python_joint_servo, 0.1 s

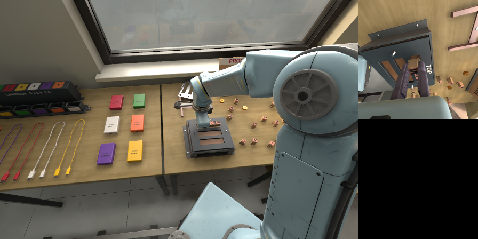R joints -45 28 14 109 -24 52 97, 332 387 104, 0 -1 -100, 72 69 0, 18. Torso joints 501. Base. Camera -4 229 628, 45 35 -82, 62 -78 0
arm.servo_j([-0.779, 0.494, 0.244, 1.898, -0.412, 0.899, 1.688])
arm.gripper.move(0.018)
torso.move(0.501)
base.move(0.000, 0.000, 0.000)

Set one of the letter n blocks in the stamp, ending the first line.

arm.servo_j([-0.783, 0.510, 0.239, 1.908, -0.409, 0.869, 1.703])
arm.gripper.move(0.012)
